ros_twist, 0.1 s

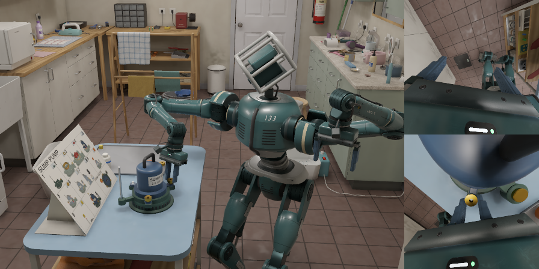R 400 -233 82, 20 0 -98, 0 -100 0, 27. L 331 402 318, 0 0 -100, 0 -100 0, 110. Base. Camera 1560 783 924, -74 -55 -39, -59 80 0

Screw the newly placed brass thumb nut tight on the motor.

right_twist: {linear: {x: 0.001, y: 0.009, z: 0.000}, angular: {x: -0.02, y: -0.04, z: -2.17}}
right_gripper: {position: 0.017}
left_twist: {linear: {x: 0.000, y: 0.000, z: 0.000}, angular: {x: 0.00, y: 0.00, z: 0.00}}
left_gripper: {position: 0.110}
cmd_vel: {linear: {x: 0.000, y: 0.000}, angular: {z: 0.00}}
